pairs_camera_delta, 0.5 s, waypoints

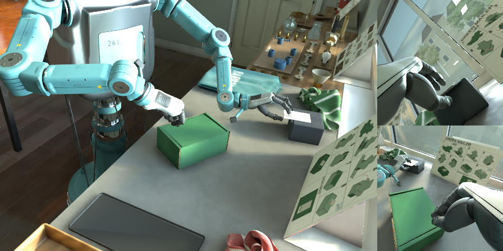R -44 -19 967, 7 46 89, 96 22 -19, 0, tips 14 39 124, 21 48 125, 4 49 125. L 354 -43 1218, 82 56 13, -53 64 56, 26, tips 15 -26 125, 21 -67 126, 4 -67 126. Base. Camera 688, 8 -83 -55

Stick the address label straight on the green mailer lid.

R: position x=+0 y=-1 z=+0 grip=+1 thumb thumb_x=+1 thumb_y=+4 thumb_z=-1 index index_x=+0 index_y=+3 index_z=+0 | L: position x=+4 y=-1 z=-1 grip=-11 thumb thumb_x=+0 thumb_y=-6 thumb_z=+0 index index_x=+0 index_y=+7 index_z=+0 middle middle_x=+1 middle_y=+6 middle_z=+0 | base forward=+0 left=+0 turn_left=+0.0
